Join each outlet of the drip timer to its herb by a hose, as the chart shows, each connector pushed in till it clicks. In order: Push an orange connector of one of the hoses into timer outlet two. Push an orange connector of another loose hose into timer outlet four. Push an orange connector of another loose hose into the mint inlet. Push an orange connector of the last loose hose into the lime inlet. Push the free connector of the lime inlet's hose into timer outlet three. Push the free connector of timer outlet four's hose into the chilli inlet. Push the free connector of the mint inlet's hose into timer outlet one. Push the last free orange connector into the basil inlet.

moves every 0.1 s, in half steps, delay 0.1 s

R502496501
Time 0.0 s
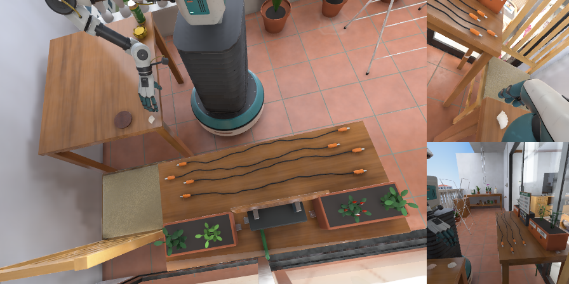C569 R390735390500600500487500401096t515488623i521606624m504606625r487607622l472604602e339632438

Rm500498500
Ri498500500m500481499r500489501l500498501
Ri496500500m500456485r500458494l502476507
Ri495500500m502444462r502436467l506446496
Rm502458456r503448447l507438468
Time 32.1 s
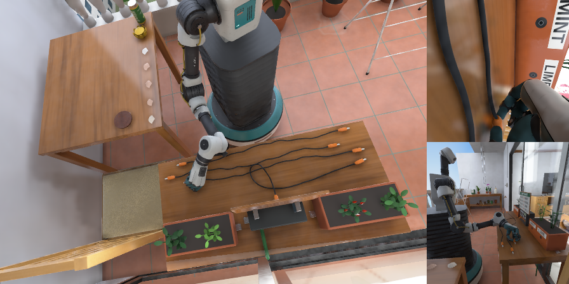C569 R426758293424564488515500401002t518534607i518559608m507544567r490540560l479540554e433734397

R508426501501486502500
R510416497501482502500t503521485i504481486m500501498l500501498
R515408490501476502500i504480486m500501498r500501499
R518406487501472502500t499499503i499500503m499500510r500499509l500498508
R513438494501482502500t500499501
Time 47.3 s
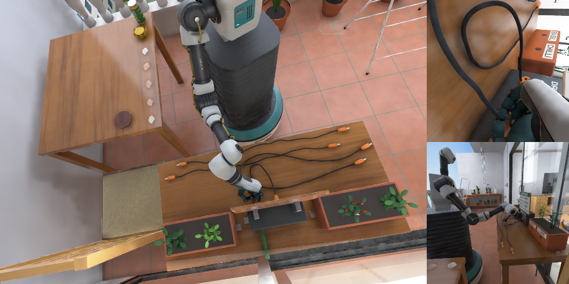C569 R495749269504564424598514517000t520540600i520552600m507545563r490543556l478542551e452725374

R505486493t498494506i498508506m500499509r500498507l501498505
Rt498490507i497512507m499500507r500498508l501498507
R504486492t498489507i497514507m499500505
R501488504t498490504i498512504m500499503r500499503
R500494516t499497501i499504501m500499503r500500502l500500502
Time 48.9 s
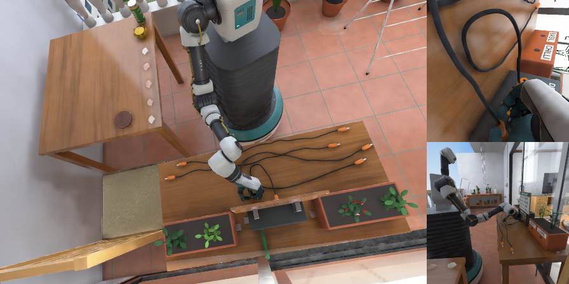C569 R495748271504564423598514516004t518533607i518560608m506543574r490540566l479539560e450727377

Rt500498499i500499499
Rt501509494i502490493m500500499r500500498l500500499
Rt502519487i504482486m500500497r500500497l501500497
R501496502t504526482i506476480
Rt503525483m500500497r500500497l501501497
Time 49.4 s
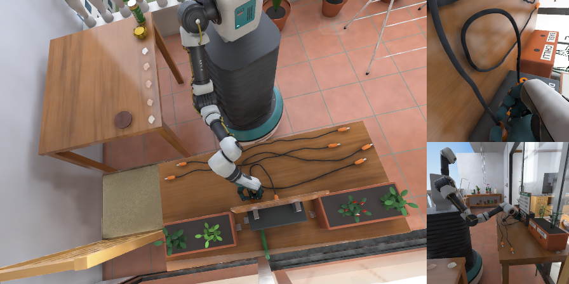C569 R495748271504564423598514516003t518534606i519558608m506544573r490540565l479539558e450727377

R503494497500500500500t503520487i504482488m500500497r500500497l501500497
R505492491t502517490i503484491m500500497
R507492484t499497503i499502504m500500504r500500504l500499504
R507492481t500508496i501493497m500500503r500500503l500500503
R506488479t502518488i503485489m500501500r500501500l500501500
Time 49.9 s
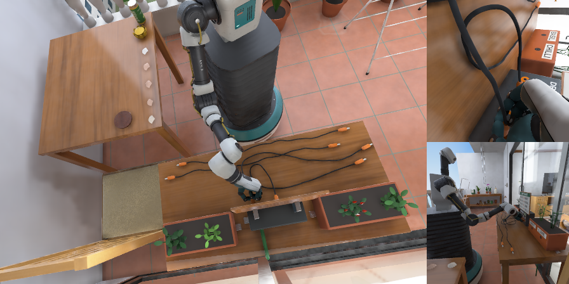C569 R495748270504564423598514517000t519540604i520550605m506543569r490540562l479539555e451726376

R505488475t503525482i505480483m500500497r500500497l501500497
R505488472m500500497r500500497l501500497
R505486475i505479482m500501498r500500497l500500498
Rt503526481i505478482m500500499l500500498
Ri505478481m500500499r500500497l500500498
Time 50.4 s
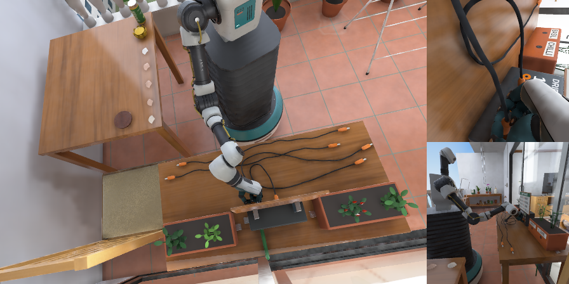C569 R495749267504565424598514517000t519540605i520549606m506545564r490540561l479539555e452724373

Rt504527480r500501497l500501498
R504482486t504528479i506478479
Rl500501499
Rr499501499l500501499
R502482496t503525481i505480481l500501500
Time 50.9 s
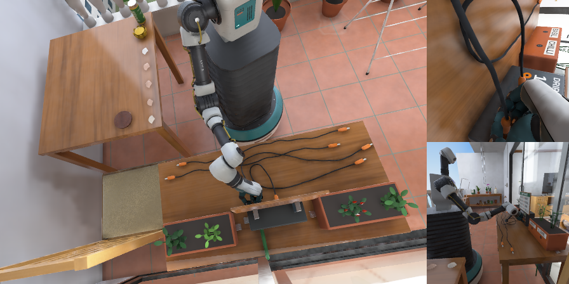C569 R496749266504565424598514517000t519540606i520549607m506546562r490541557l479540552e453724373

R499484508t501513491i502493492m500498504r500499502l500500503
R500486513t499497499i499509499m500498507r500499507l501498507
R502486512t499490501i498515500m500498507r500499505l500499505
R502486514t499489502i498514501m500499507r500500503
R501488517t499490502i499510500m500500505r500500502l500500502
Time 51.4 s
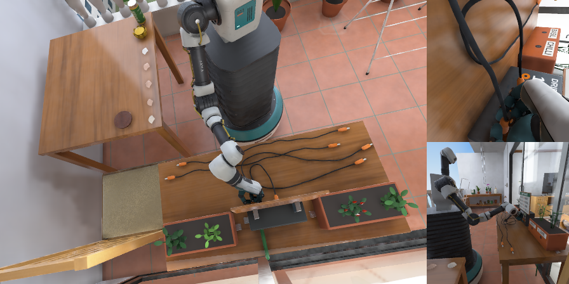C569 R495748268504564423598514516003t518534607i518560607m506544568r490541563l478540557e451725374

R500498516t499496499m500500506
Rt500500499i500501500r500500502
Ri500498500r500500502l501500501
hold
hold
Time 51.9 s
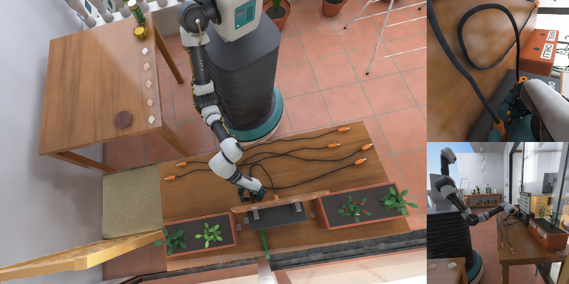C569 R495748270504564423598514516010t518529607i518565608m506543575r490540565l479539559e451726376

R500496506
R499496508t500504499i501495500
hold
Ri500495500
Rt500502500i500495500
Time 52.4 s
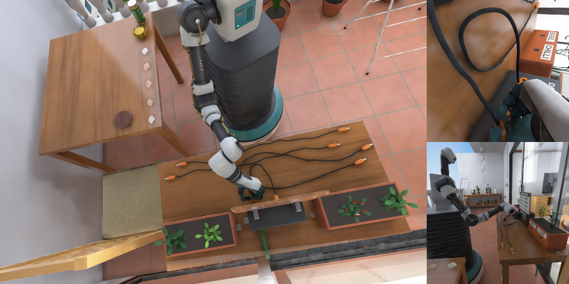C569 R495748271504564423598514516004t518533606i518560608m506543575r490540566l479539559e450726377

Ri500495500
Rt500498500i500499500
Rt501509495i502491494m500500498r500500499l500500499
Rt502520488i504482487m500500497r500500497l500500497
Rt503526482i506476480m500500497
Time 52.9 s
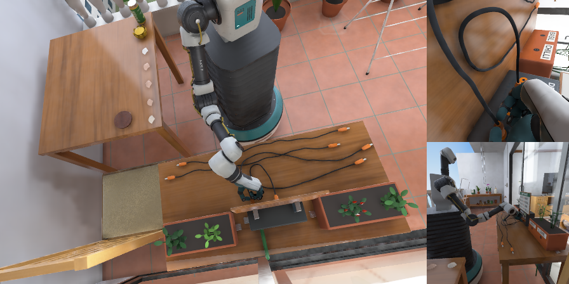C569 R495748271504564423598514516004t518533606i518558608m506544574r490540565l479539559e450726376

R502496496m500500497r500500497
R504496489t503528481i506474479m500500497r500500497l501501498
R506494485m500500497l501501498
R506488482t502521487i504482488m500500497r500500497l501501498
R505486478t502521486m500500497l500500498
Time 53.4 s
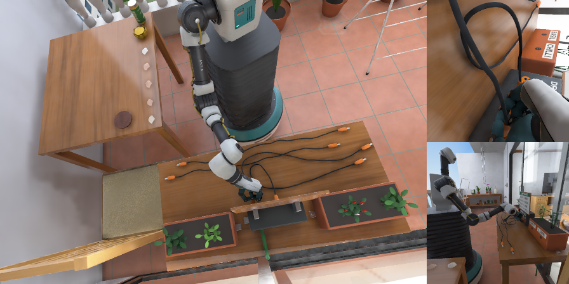C569 R495749269504564424598514517000t519541603i520550603m506544569r490540561l479540555e451726375

R507486474i504481487m500500497r500501497l500500498
R507484474t503524483i505480484m500500497l500500498
R505484481t503525482i505479483m500501499r500501498l500501498
Rt503526481i505479482r500501498
R503482485l500501499
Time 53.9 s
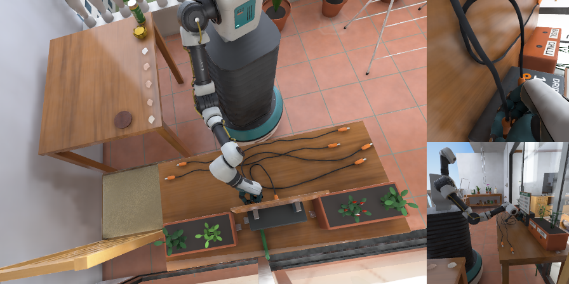C569 R496749267504565424598514517000t519540605i520548606m506546561r490541557l479541552e453724373

Ri505478481r499501499l500501499
Rr499501499
hold
R502482490m500499501
R503482503t501519486i503486487m500500502r500499502l500499501
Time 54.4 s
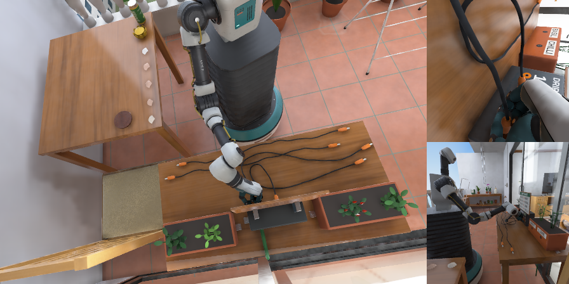C569 R496749266504565424598514517000t519540606i520548606m506546561r490543556l478542551e453724373

R502482514t499504497i500502497m500498505r500498507l501498505
R502484514t498491501i498514501m500497511r500498506
R502484512t499489502i498515501m500498508l500499504
R502486514t498489502i498513501m500499507r500500502
R501494517t499493500i499507500m500500503r500500502l500500502
